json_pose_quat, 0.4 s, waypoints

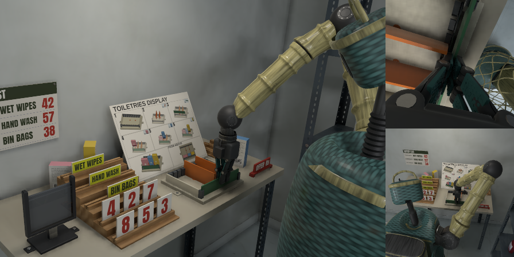R 586 -184 52, 1 0 -100, -100 -8 -1, 3. Base. Camera -192 776 659, 66 -67 -33, -69 -72 7
{"arm": {"position": [0.586, -0.184, 0.052], "rotation": [0.003, -0.734, 0.679, -0.002], "gripper": 0.003}, "base": [0.000, 0.000, 0.000]}

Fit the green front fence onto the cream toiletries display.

{"arm": {"position": [0.586, -0.185, 0.052], "gripper": 0.043}}
